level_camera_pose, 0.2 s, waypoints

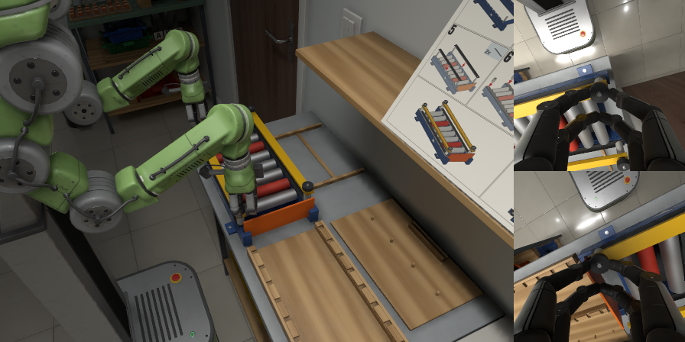R -56 690 611, 7 100 -1, 4 0 100, 22, tips 18 -18 146, 18 20 146, -18 6 141, -18 -5 141. L -209 689 983, 7 100 1, -8 0 100, 22, tips 20 19 146, 18 -19 146, -18 -6 142, -18 6 142. Base. Camera 799, -3 68 73, 100 5 0
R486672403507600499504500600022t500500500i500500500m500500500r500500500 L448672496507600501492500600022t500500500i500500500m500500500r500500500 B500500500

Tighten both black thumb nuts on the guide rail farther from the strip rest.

R486672402507600498522500598007t501519492i500472487m500488494r500513493 L448672495506600499511500599007t499483493i500523491m500509496r500491496
